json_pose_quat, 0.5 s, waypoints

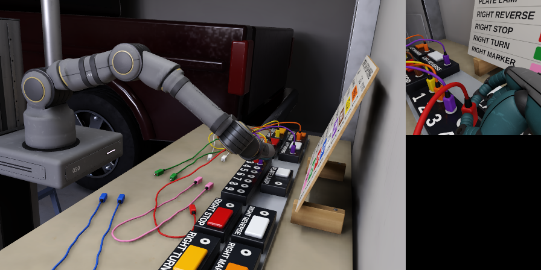R 600 210 75, -37 67 -64, 87 49 1, 4, tips 16 27 90, 16 49 92, 6 38 52. Base. Camera 780 -757 432, -32 90 -29, 93 35 6
{"arm": {"position": [0.600, 0.210, 0.075], "rotation": [0.365, -0.453, -0.784, -0.217], "gripper": 0.004, "thumb": [0.016, 0.027, 0.090], "index": [0.016, 0.049, 0.092], "middle": [0.006, 0.038, 0.052]}, "base": [0.000, 0.000, 0.000]}

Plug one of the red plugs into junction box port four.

{"arm": {"position": [0.601, 0.210, 0.071], "rotation": [0.366, -0.459, -0.780, -0.217], "gripper": 0.000, "thumb": [0.016, 0.035, 0.087], "index": [0.017, 0.041, 0.086]}}
